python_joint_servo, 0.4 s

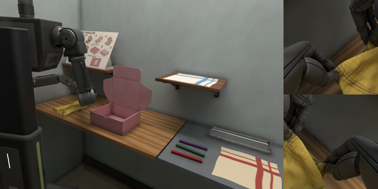R joints 1 13 -30 103 -27 -53 56, 504 -116 81, 35 5 -94, 92 -19 33, 0, tips 14 39 102, 19 46 107, 4 42 106, -11 39 102, -23 40 92. L joints 18 9 -37 83 23 -36 1, 543 -24 82, 22 -27 -94, -80 50 -33, 0, tips 13 -32 104, 18 -43 106, 4 -41 106, -11 -38 103, -23 -40 92. Torso joints 849. Base. Camera -793 -672 528, 95 11 -29, 14 -99 7
right.servo_j([0.011, 0.230, -0.518, 1.795, -0.471, -0.926, 0.971])
right.gripper.move(0.000)
right.move_thumb(0.014, 0.039, 0.102)
right.move_index(0.019, 0.046, 0.107)
right.move_middle(0.004, 0.042, 0.106)
right.move_ring(-0.011, 0.039, 0.102)
right.move_little(-0.023, 0.040, 0.092)
left.servo_j([0.317, 0.157, -0.638, 1.455, 0.405, -0.635, 0.019])
left.gripper.move(0.000)
left.move_thumb(0.013, -0.032, 0.104)
left.move_index(0.018, -0.043, 0.106)
left.move_middle(0.004, -0.041, 0.106)
left.move_ring(-0.011, -0.038, 0.103)
left.move_little(-0.023, -0.040, 0.092)
torso.move(0.849)
base.move(0.000, 0.000, 0.000)

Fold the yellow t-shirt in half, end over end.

right.servo_j([-0.143, 0.218, -0.570, 2.003, -0.660, -0.990, 1.048])
right.move_thumb(0.019, 0.072, 0.078)
right.move_index(0.014, 0.017, 0.091)
right.move_middle(0.004, 0.029, 0.098)
right.move_ring(-0.011, 0.039, 0.103)
left.servo_j([0.134, 0.265, -0.601, 1.776, 0.326, -0.669, 0.113])
left.move_thumb(0.019, -0.073, 0.077)
left.move_index(0.014, -0.017, 0.090)
left.move_middle(0.005, -0.027, 0.098)
